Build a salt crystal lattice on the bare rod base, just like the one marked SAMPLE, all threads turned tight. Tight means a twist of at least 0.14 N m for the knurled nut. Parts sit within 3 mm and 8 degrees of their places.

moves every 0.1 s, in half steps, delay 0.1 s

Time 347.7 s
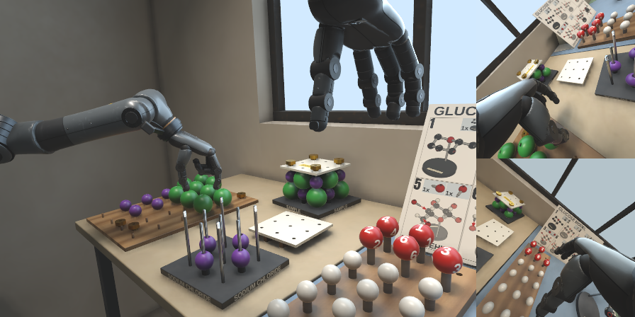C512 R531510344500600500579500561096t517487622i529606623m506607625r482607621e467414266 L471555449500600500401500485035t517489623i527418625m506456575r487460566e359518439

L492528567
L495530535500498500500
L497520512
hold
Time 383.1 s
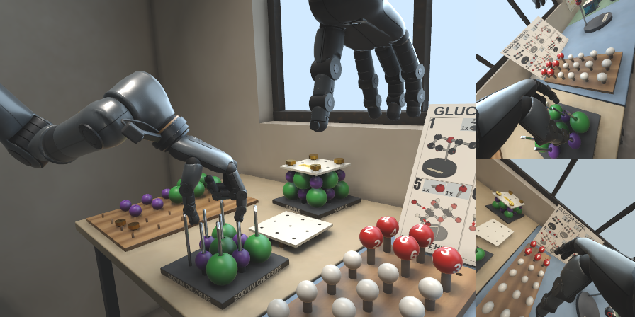C512 R531510344500600500579501561096t517487622i529606623m506607625r482607621e467414266 L486548383501600500401501489036t517490624i527418625m506456574r487460567e387520429

L465484601498512500500
L463504606498512500500
L463512604500510500500
L463514604500510500500
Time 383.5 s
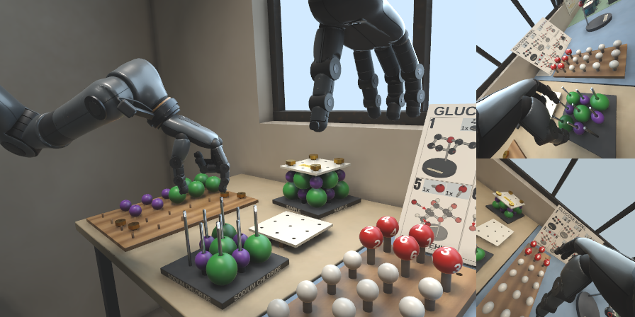C512 R531510344500600500579501561096t517487622i529606623m506607625r482607621e467414266 L478543404500600500400500496036t517490624i527418625m506456575r487460567e374515440

L465514603500510500500e433460542
L463514604500508502500
L463514604500508500500
L465516603500508500500
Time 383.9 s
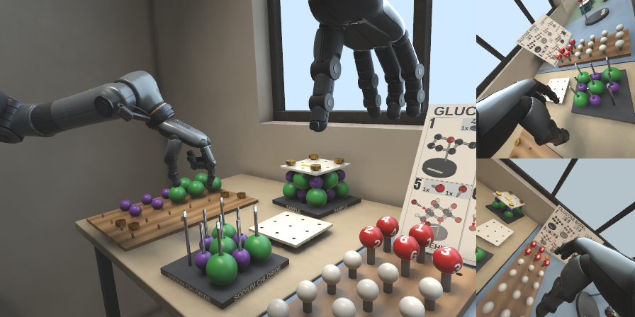C512 R531510344500600500579501561096t517487622i529606623m506607625r482607621e467414266 L470546426500600500400500504036t517490624i527418625m506456575r487460567e359508449

L465514605500508500500
L463514604500510500500
L463514604500510500500
L463514604500508500500
